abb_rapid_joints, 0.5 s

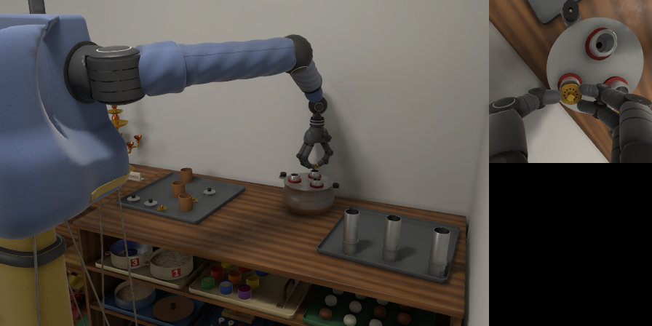R joints 95 33 -124 55 -65 21 -29, 974 -467 162, 0 0 -100, -82 58 0, 26, tips 0 -26 159, 15 22 160, -15 22 160. Torso joints 826. Base. Camera -838 -1066 823, 84 43 -32, 46 -89 -1
MoveAbsJ [94.9,32.6,-124.4,54.7,-65.1,20.9,-29.1], vmax, fine, tool0;
g_MoveTo 25.8;
Set_thumb [0.0,-26.3,158.6];
Set_index [15.2,22.0,160.2];
Set_middle [-15.2,22.0,160.2];
Set_torso [826.1];
Set_base [0.0,0.0,0.0];

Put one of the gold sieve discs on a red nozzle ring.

MoveAbsJ [94.6,32.6,-124.4,54.8,-64.7,20.4,-28.8], vmax, fine, tool0;
g_MoveTo 11.0;
Set_thumb [0.0,-23.1,157.4];
Set_index [15.2,20.8,159.5];
Set_middle [-15.2,19.0,158.9];
